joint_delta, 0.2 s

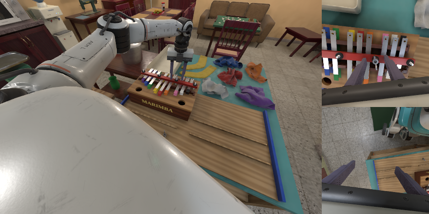R joints 5 136 27 104 -36 103 -150, 304 -319 496, 0 0 -100, 0 100 0, 128. L joints 95 36 -104 51 -80 84 48, 606 349 175, 0 0 -100, 55 -84 0, 56. Torso joints 380. Base. Head 42 52. Camera 126 50 582, 46 41 -78, 67 -74 0

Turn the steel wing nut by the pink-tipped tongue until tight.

L502487503464503510478500 E499500
